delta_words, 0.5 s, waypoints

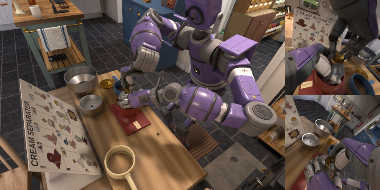R -47 454 526, -1 100 0, -53 -1 85, 24, tips 10 27 124, 25 63 125, 8 69 126, -10 44 55. L -43 506 524, -42 62 67, 85 1 53, 83, tips 14 4 124, 22 -93 126, 4 -95 125, -12 -92 122. Base. Camera 667, 3 69 73, 100 -4 0

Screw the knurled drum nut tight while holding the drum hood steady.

R right 1 up 1 ccw 1 open 15t502493500i499511500m499507499r500498505 L left 1 down 1 ccw 1 open 8t499506499i500495500m500494500r500494500 B500500500
